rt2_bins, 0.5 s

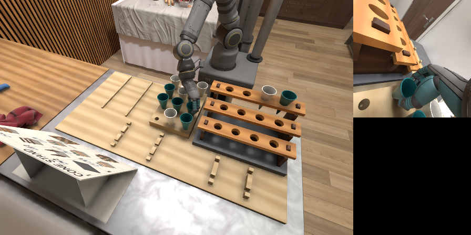R 469 -34 113, 0 0 -100, 77 64 0, 46, tips 13 9 105, 17 67 105, 3 68 106. Base. Camera 955 96 636, -59 -24 -77, -39 92 1

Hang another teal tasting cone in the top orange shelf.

0 126 130 177 128 128 128 166 128 130 128 128 126 128 128 126 128 128 128 128
